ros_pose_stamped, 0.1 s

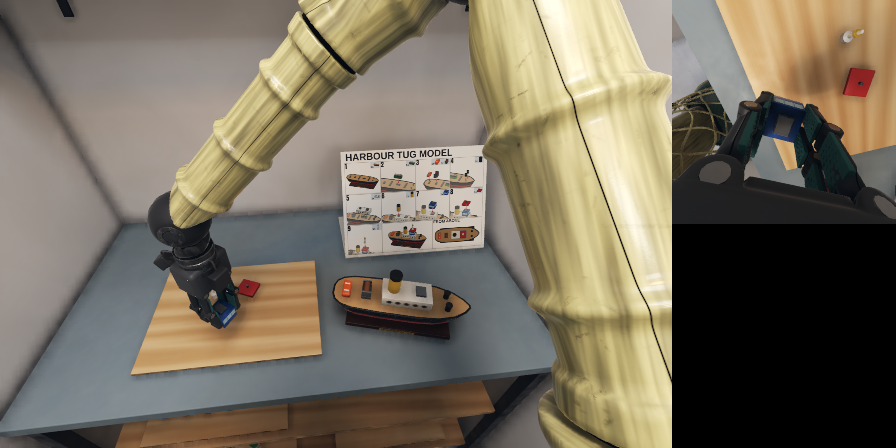R 519 184 134, 0 0 -100, 83 -56 1, 37. Camera 134 -9 660, 76 -8 -65, -11 -99 0
pose: {position: {x: 0.5185, y: 0.1835, z: 0.1338}, orientation: {x: 0.884, y: 0.467, z: 0.001, w: 0.003}}
gripper: {position: 0.0370}

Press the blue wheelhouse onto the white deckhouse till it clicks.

pose: {position: {x: 0.5213, y: 0.1338, z: 0.1516}, orientation: {x: 0.915, y: 0.404, z: 0.001, w: 0.003}}
gripper: {position: 0.0272}
